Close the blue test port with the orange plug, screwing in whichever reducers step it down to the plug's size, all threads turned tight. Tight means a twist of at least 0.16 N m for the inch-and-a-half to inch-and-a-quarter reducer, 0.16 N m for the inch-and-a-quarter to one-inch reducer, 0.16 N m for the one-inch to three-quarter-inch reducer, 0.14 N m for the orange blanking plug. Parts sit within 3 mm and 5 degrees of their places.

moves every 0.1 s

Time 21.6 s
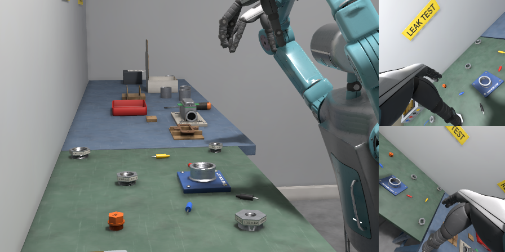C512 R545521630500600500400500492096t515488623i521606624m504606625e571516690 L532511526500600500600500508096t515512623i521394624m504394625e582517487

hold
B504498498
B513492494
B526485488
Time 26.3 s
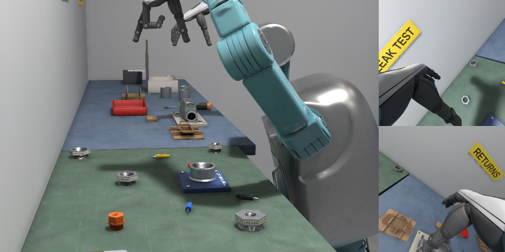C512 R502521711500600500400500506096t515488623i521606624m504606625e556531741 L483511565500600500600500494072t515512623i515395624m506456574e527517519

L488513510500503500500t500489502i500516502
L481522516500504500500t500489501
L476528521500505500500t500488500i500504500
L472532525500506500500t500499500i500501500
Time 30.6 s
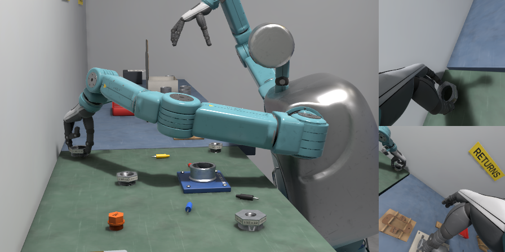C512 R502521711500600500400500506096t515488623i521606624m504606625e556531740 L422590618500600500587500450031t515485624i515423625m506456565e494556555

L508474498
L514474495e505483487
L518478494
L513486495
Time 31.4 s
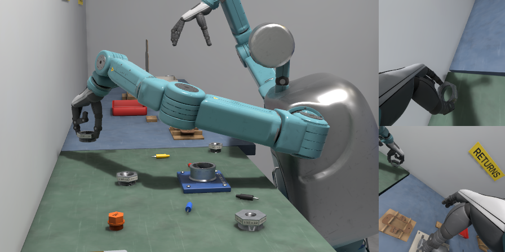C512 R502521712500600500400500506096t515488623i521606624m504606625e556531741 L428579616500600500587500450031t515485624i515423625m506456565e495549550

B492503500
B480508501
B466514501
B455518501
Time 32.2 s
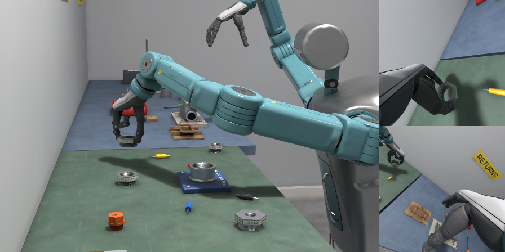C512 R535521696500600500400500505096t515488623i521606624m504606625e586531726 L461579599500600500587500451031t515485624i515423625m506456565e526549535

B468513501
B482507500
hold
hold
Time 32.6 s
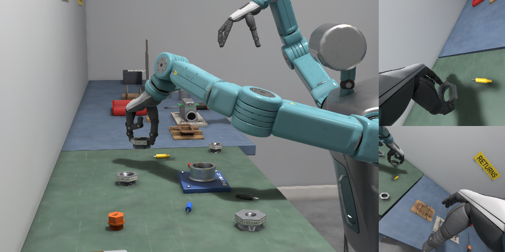C512 R541521693500600500400500505096t515488623i521606624m504606625e595531722 L468579596500600500587500451031t515485624i515423625m506456565e535549531

hold
hold
hold
hold
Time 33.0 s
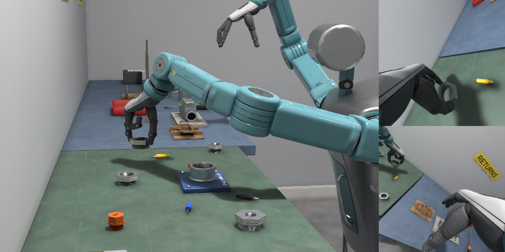C512 R541521693500600500400500505096t515488623i521606624m504606625e594531722 L467579597500600500587500451031t515485624i515423625m506456565e534549531

L500490500500499500500
L503481498500497500500
L513477489500492500500
L523479477500487500500
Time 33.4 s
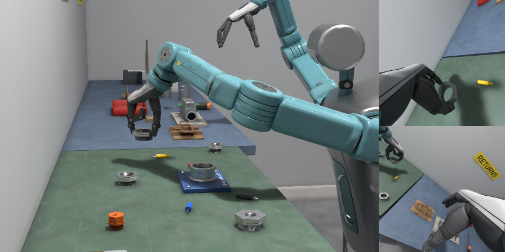C512 R541521693500600500400500505096t515488623i521606624m504606625e595531722 L471572593500600500591500458031t515485624i515423625m506456565e536546530

L532486468500483500500
L538494464500482500500
L540500462500482499500e518491457
L540503461500482499500
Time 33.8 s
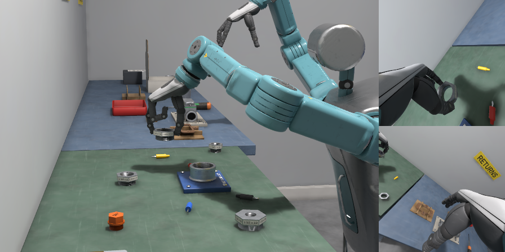C512 R541521693500600500400500505096t515488623i521606624m504606625e595531722 L486570578499600501598501482031t515485624i515423625m506456565e542542512

L541505461499481499500
L540506462499482499500
L536506466500483499500
L531507470500485499500
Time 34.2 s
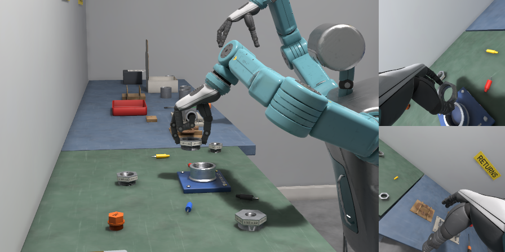C512 R541521693500600500400500505096t515488623i521606624m504606625e595531722 L502572563499600501600501508031t515485624i515423625m506456565e550541498

L524509477500490498500e514500482
L517510484499494498500
L509506492499497499500
hold
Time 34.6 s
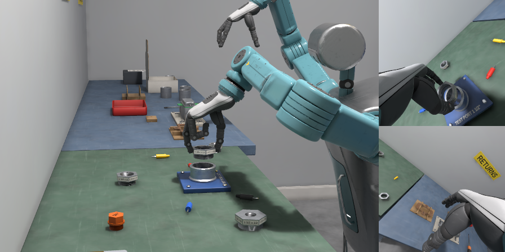C512 R541521693500600500400500505096t515488623i521606624m504606625e595531722 L508575557500600500599500516031t515485624i515423625m506456565e554542492

hold
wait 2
L500500500
L500503500t502490499i501510499m500499499
L499509499t502489499i501511499
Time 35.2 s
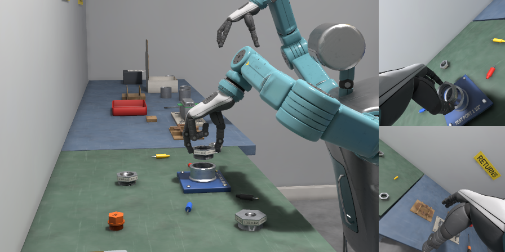C512 R541521693500600500400500505096t515488623i521606624m504606625e595531722 L508575557500600500599500516031t515485624i515423625m506456565e554542492

L499512498m500499498
L499511498
L500508500t500488499
L500507500
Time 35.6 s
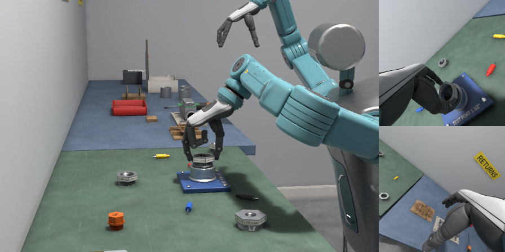C512 R541521693500600500400500505096t515488623i521606624m504606625e595531722 L508580557500600500599500516031t516485624i515423625m506455563e554544491

L500505500
L500503500
L500503500500504500500
L500504500500512500500
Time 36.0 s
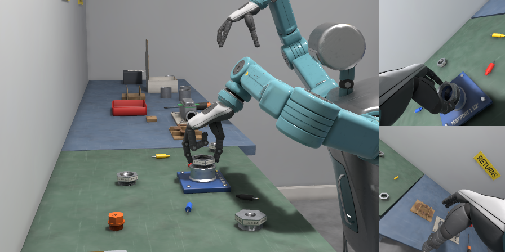C512 R541521693500600500400500505096t515488623i521606624m504606625e595531722 L508581557500600500599500514031t516485625i515423625m506455563e554545491

L500504500500523500500
L500504500500536499500
L500504500500544499500e516518479
L500504500500544499500e513515484
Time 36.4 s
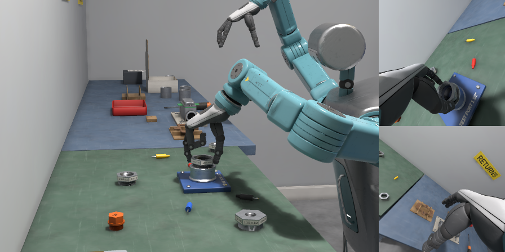C512 R541521693500600500400500505096t515488623i521606624m504606625e595531722 L508581557500600500595500469031t516485625i515423625m506455563e559550484

L500504500500533500500e508511490
L500504500500517500500t499490498e503506496
hold
hold
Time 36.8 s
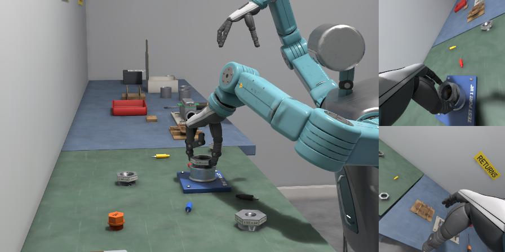C512 R541521693500600500400500505096t515488623i521606624m504606625e594531722 L507582557499600500581500442031t516485624i515423625m506455563e561553481

hold
L503500499t500495500i501506500
L504497499t500500501i500501500
L506497497t500502500i500500499
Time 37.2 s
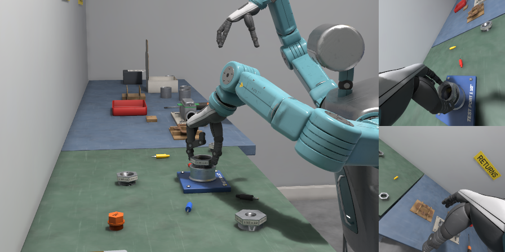C512 R541521693500600500400500505096t515488623i521606624m504606625e594531722 L508581557500600500581500442032t516484625i514420626m506455563e561553481

L510498497t500503500i500500499
L520499503t500504500i500501500
L530499507t500504500
L535499499t500508500i502504501m500501504
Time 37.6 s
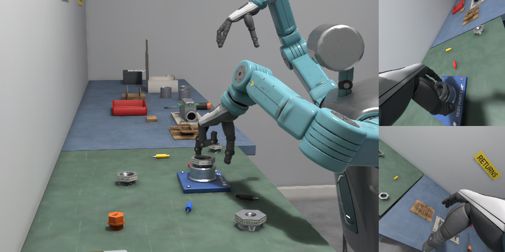C512 R541521693500600500400500505096t515488623i521606624m504606625e594531722 L517581559500600500581500441042t516488624i515408625m506455563e563553480

L532500484t500506500i501507501m500502507
L518500470i500507500m500502507
L503501465i498506500m500500506
L485501469i498502500m500500505
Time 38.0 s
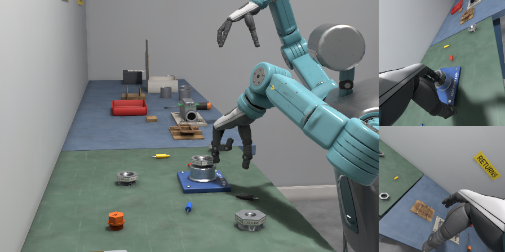C512 R541521693500600500400500505096t515488623i521606624m504606625e594531722 L523581549499600500581500441042t516494624i517416626m506457570e573556472

L473501480i498499500e502502498
L468500498i498497500e486496508
L470500514500500500500i498495500e476492515
L481501528i499493500
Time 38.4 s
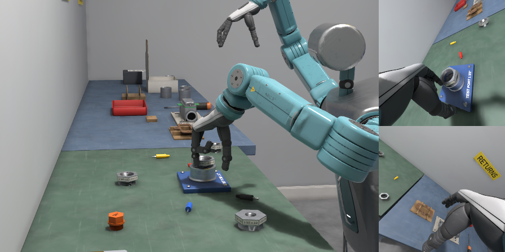C512 R541521692500600500400500505096t515488623i521606624m504606625e595531722 L510581547500600500581500442042t515494624i513417626m506457574e569555475

L495501535i501493499
L514500532i502496499
L528500522i503501500
L534500504i503504501
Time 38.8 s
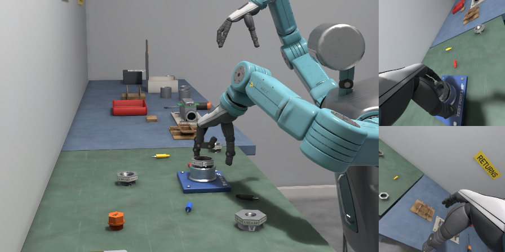C512 R541521693500600500400500505096t515488623i521606624m504606625e595531722 L516581558500600500581500441048t516494624i515405624m506457574e563553479

L533500488i502508501
L522500473i500510501
L507501465i499510501
L488501467i497506500
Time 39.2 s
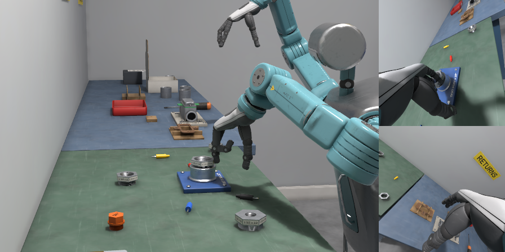C512 R541521693500600500400500505096t515488623i521606624m504606625e595531722 L523582548500600500581501441042t515494624i517416626m506457574e573556472

L475501478
L468501496i497499500e487496507
L469501511i497496500
L479501526i498493500
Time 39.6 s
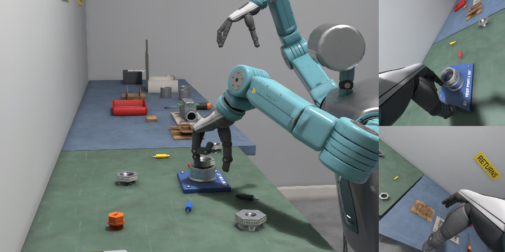C512 R541521692500600500400500505096t515488623i521606624m504606625e594531722 L512582546500600500581500442040t515494624i514420625m506457574e570556474

L493501534i500492500
L512500533i502494500
L526500524
L534500507i503503501
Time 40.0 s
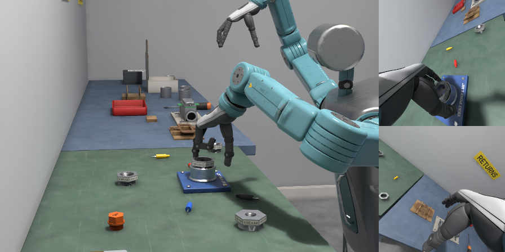C512 R541521693500600500400500505096t515488623i521606624m504606625e595531722 L515582558500600500581500442048t516494624i514405625m506457574e563553479

L534500491i502507501
L524501476i501510501
L510501466i499512500
L491501466i497509500
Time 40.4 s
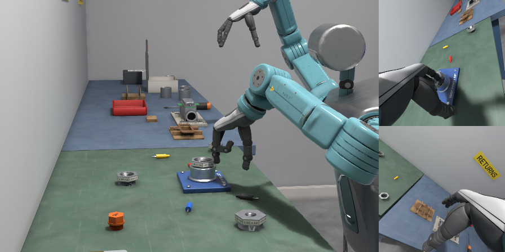C512 R541521693500600500400500505096t515488623i521606624m504606625e595531722 L524582550500600500580501441043t515494624i519415626m506457574e573556473

L477501475
L469501493i497499500e489498506
L469501509i497496500e479491513
L477501524i498493500e474490517
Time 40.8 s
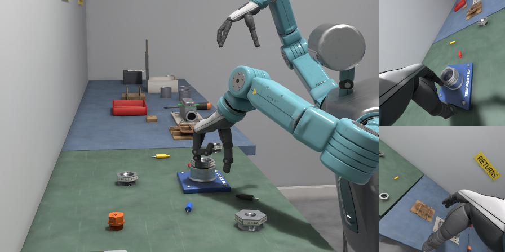C512 R541521692500600500400500505096t515488623i521606624m504606625e595531722 L511582546500600500581500442041t515494624i514420625m506457574e571556474

L490501533i499491500
L509501534i501494500
L520500527i502499500
L505499513i503502500
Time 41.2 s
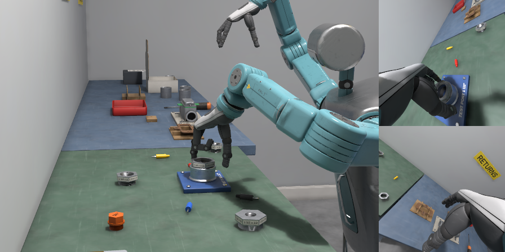C512 R541521693500600500400500505096t515488623i521606624m504606625e595531722 L513582558500600500581500442047t516494624i513408625m506457574e563553480

L485500501500497500500i503505500
L483501497500478500500i502504500
L493501498500458500500i500502501
L500499501500448501500e484477521
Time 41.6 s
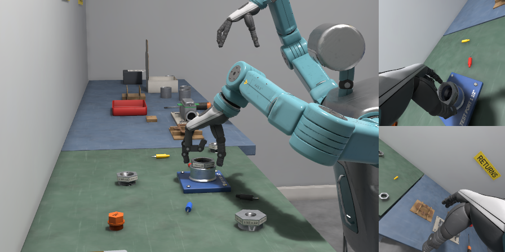C512 R541521693500600500400500505096t515488623i521606624m504606625e595531722 L508583557501600500595499469044t515494624i516412625m506457574e559551484

L500499501500446500500
L500499500500446500500
L500500500499449501500e481473539
L501500500499468501500
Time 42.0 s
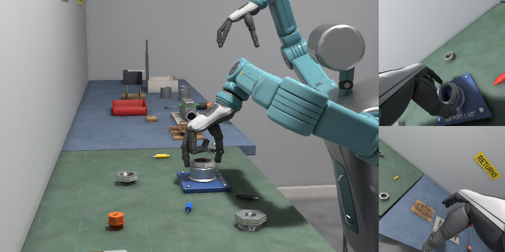C512 R541521693500600500400500505096t515488623i521606624m504606625e594531722 L508583557500600500587500549044t516494624i515413626m506457574e550541498

L500498500499487501500
hold
hold
L501501501
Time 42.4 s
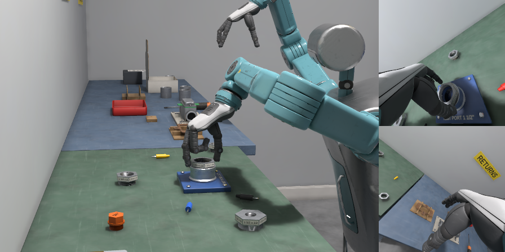C512 R541521693500600500400500505096t515488623i521606624m504606625e594531722 L508582557499600500584501554044t516494624i515413626m506457574e549538501

hold
L500500500500508499500t499495500i500503500
L500500500500520499500t499489500i500509500e510504482
L500500500500529500500t500489500i500510500
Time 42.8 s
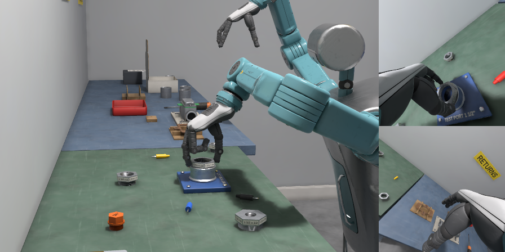C512 R541521693500600500400500505096t515488623i521606624m504606625e595531722 L508582557500600500593500537035t515488625i515418626m506457574e551539498

L500499500501533500500t500492500i500509500
L500499500501527500500t500499500i500501500
L500499499500516500500t500494499i501506499m500500497
L500499500500513500500t500488498i502511498
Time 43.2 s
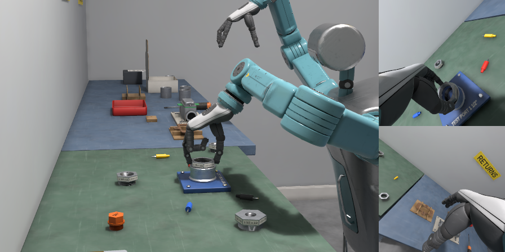C512 R541521693500600500400500505096t515488623i521606624m504606625e595531722 L508582557500600500600500506031t515485625i515421626m506457573e556544489

L500500500500519500500m500500497
L500500500500531500500t500483497i501516497m500500497e515511482
L500500500500543500500i501516497m500500497
L500500500500550500500m500500497
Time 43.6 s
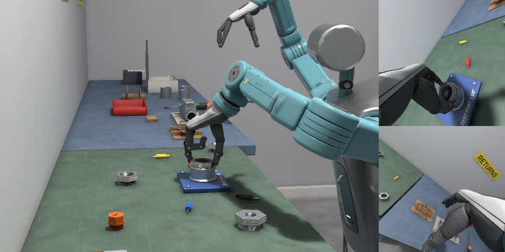C512 R541521693500600500400500505096t515488623i521606624m504606625e594531722 L508582557500600500590499456029t515483624i514422625m506457569e560548483

L500500500501552500500m500500497
L500500500500553500500
L500500500500553500500m500500497e488511507
L500500500500553500500
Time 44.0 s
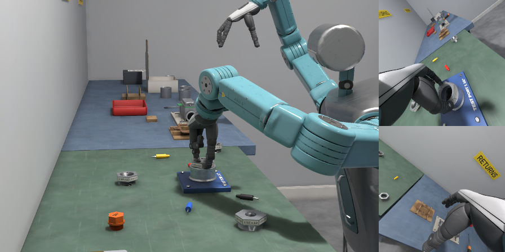C512 R541521693500600500400500505096t515488623i521606624m504606625e594531722 L508582557501600500535500406029t515483624i515422625m507457565e559555482

L500499500500553501500
L501499500500550501500m500499498e474503526
L501499500500545500500
L501499500500538500500
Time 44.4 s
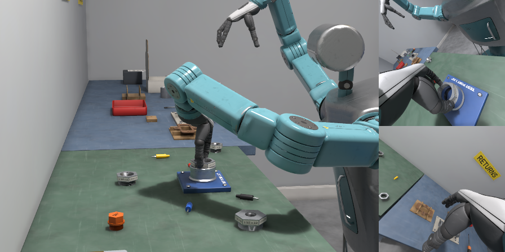C512 R541521693500600500400500505096t515488623i521606624m504606625e594531722 L508582557500600500474500404029t517483624i514422625m507456563e549557492

L501499500500529500500
L501500500500518500500t496484498i504517498m500499500
L501500500499509500500
Lt495484497
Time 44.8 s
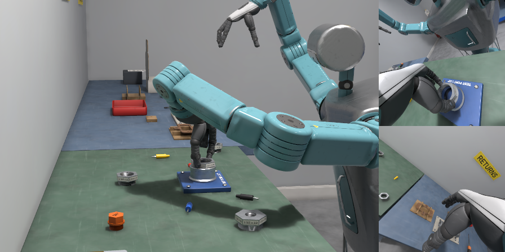C512 R541521693500600500400500505096t515488623i521606624m504606625e594531722 L508582558500600500447500415030t519483625i514422625m507455563e544558499

hold
Lt493485497i503516498
L500499500t497492499i502508499
Lt501500500i500501500
L500494500t500501500i500499500
L501487500t500502500i500499500e501491502
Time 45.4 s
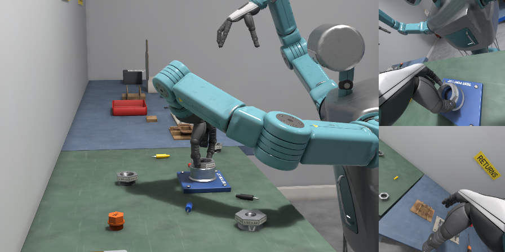C512 R541521693500600500400500505096t515488623i521606624m504606625e594531722 L508581557500600500447500415032t519484625i514420625m507455563e544557499

L500486500500488501500t499502500i500498500e506491493
L500493500500465501500t498507500i500495500m500501504e519496474
L500499499500449500500t498508500i501493500m500502507e529499463
L500500499501444500500t497507500i501495500m500502507
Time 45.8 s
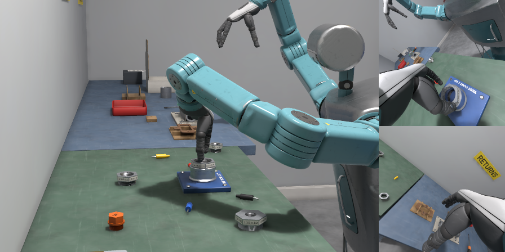C512 R541521693500600500400500505096t515488623i521606624m504606625e594531722 L508578557500600499486499401039t518490625i514416625m507456566e551555491

L500500500501443500500m500500506e531492471
L500500500501443500500m500500505
L501499500501444500500t499500500
L500500501501445500500
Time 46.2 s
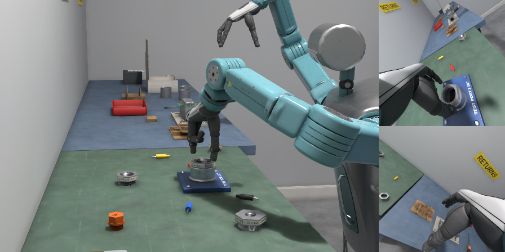C512 R541521693500600500400500505096t515488623i521606624m504606625e595531722 L508578557500600499555499417044t516494625i515413625m507457573e561551482

L498497501501453501500
L494492500501471501500e497486508
L486491500500484500500e493489510
L474496500500487499500e488490515
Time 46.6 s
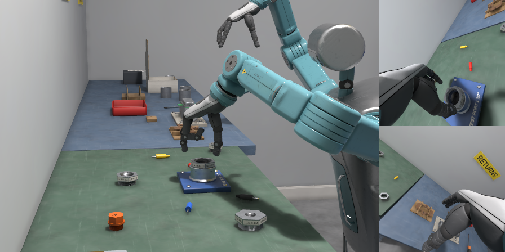C512 R541521693500600500400500505096t515488623i521606624m504606625e594531722 L505575557500600500592500461043t515493625i515413625m506457574e560545484

L465501500500485499500
L461504500500483500500
L460506501500483501500
L459506501500483501500
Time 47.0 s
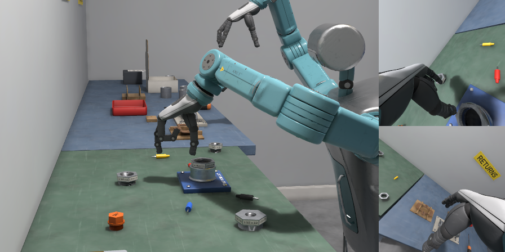C512 R541521693500600500400500505096t515488623i521606624m504606625e595531722 L489577558500600500599500483043t515493625i515413625m506457574e553543493

L459506500500483501500
L460507500500483500500e481498529
L461509500500483500500e483497530
L463510500500484501500
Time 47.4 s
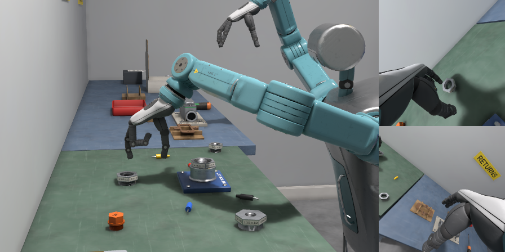C512 R541521693500600500400500505096t515488623i521606624m504606625e595531722 L473580558501600500600499508043t515493625i515413625m506457574e545542505

L470512500500486501500
L480516500500491501500
L490514500499495501500
L497508500
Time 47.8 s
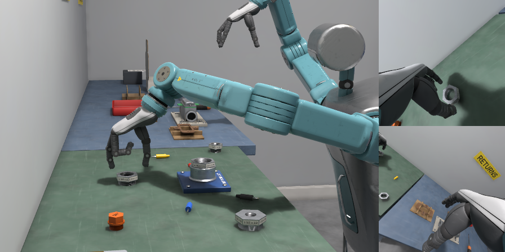C512 R541521693500600500400500505096t515488623i521606624m504606625e595531722 L463585558500600500597500523043t515493625i515413625m506457574e540545513

hold
hold
hold
L499505500t500497500i500505500
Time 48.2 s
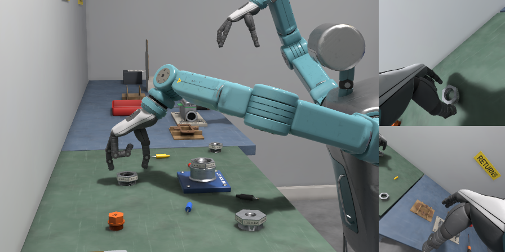C512 R541521693500600500400500505096t515488623i521606624m504606625e595531722 L463586558500600500597500523043t515493625i515413625m506457574e540545513

L498510499t500491500i500511500
L499514498500499500500t500490500i500512500
L500513499t500490500i500506500
L500509500t500492500i500505500
